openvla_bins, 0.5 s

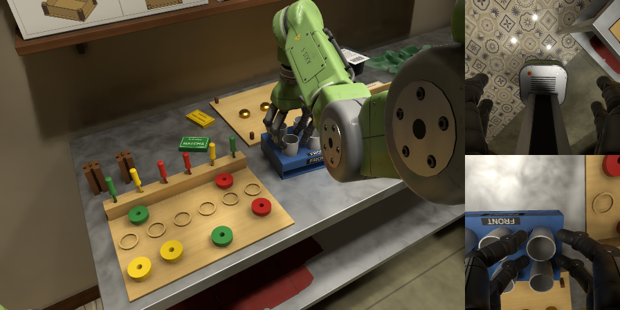R 135 -42 758, 6 77 64, -94 25 -22, 34, tips 18 -25 147, 18 25 146, -18 25 147, -18 -25 147. L -179 223 274, 6 77 63, 39 -60 70, 126, tips 18 74 147, 18 -74 147, -18 -74 147, -18 74 147. Base. Camera 554, -6 -77 -63

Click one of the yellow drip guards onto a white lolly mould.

70 153 77 127 118 119 74 128 128 128 128 128 128 128 128 128 128 127 128 128 128 128 128 128 128 255 128 128 128 128 128 128 128 128 128 128 128 128 128 128 128
